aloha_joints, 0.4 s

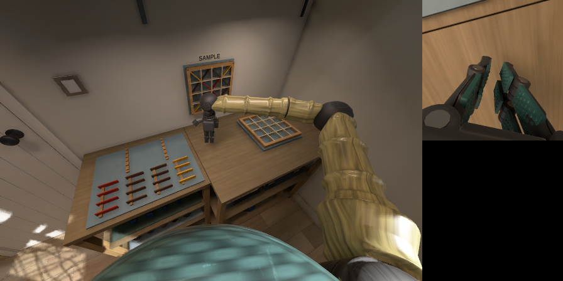R joints 90 36 87 106 89 87 -9, 713 -62 896, 0 0 -100, 98 -20 0, 17. Torso joints 605. Base. Camera 132 -9 1457, 71 -8 -70, -11 -99 0
[1.574, 0.629, 1.516, 1.846, 1.557, 1.521, -0.154, 0.15, 0.605, 0.000, 0.000, 0.000]

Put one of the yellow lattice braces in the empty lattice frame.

[1.572, 0.488, 1.510, 1.866, 1.562, 1.508, -0.272, 0.15, 0.609, 0.000, 0.000, 0.000]
